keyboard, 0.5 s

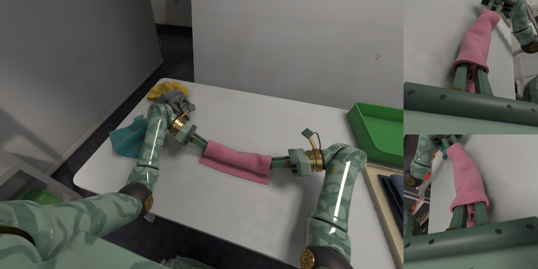R 219 476 272, -89 43 18, 41 52 75, 15. L 24 478 339, 82 44 -36, -11 -51 -86, 15. Base. Head 18 50. Camera 514, 0 77 64, 100 0 0

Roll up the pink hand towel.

R> d22 r11 s4 L> a21 r11 w9 x1
